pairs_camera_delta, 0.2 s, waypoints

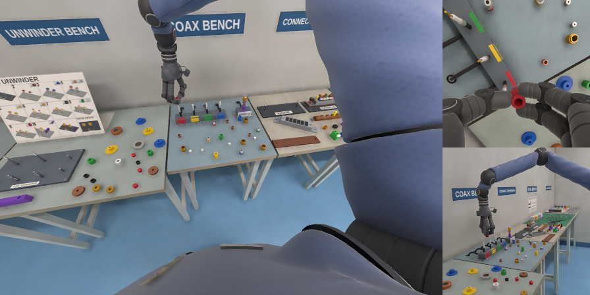R -218 -233 736, -3 71 70, -38 64 -67, 4, tips 0 -16 158, 15 11 160, -15 11 159. Base. Camera 567, 0 -64 -77

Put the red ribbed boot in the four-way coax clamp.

position x=-17 y=-14 z=+4 rotation rx=+0.2 ry=-0.2 rz=+0.2 grip=-4 thumb thumb_x=+0 thumb_y=+10 thumb_z=-6 index index_x=+0 index_y=-10 index_z=-5 middle middle_x=+0 middle_y=-9 middle_z=-5 | base forward=+0 left=+0 turn_left=+0.0
